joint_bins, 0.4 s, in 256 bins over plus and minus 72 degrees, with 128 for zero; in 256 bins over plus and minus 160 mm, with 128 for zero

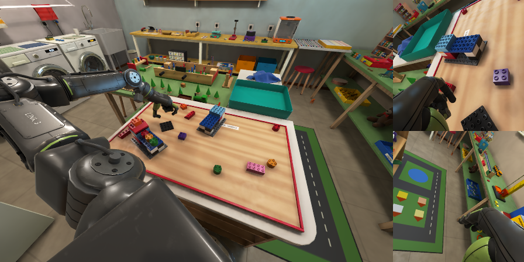R joints -9 82 53 111 87 -98 15, 355 -466 255, 0 0 -100, 100 0 0, 96, tips 15 -12 123, 21 106 124, 4 106 125, -13 107 122, -28 104 102. L joints 57 109 -69 101 125 -50 -47, 338 521 76, 0 0 -100, -89 46 0, 34, tips 15 -13 110, 15 -80 111, 6 -43 74, -10 -40 66, -21 -40 59. Torso joints 315. Base. Head 44 45. Camera 77 57 487, 50 49 -71, 70 -71 0

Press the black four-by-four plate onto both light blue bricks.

128 128 128 128 128 128 128 255 128 128 128 128 128 128 128 128 128 128 128 128 128 128 128 128 130 120 129 130 136 125 90 128 128 128 128 128 128 128 128 128 128 128 128 128 129 129 128 128 128 128 128 128
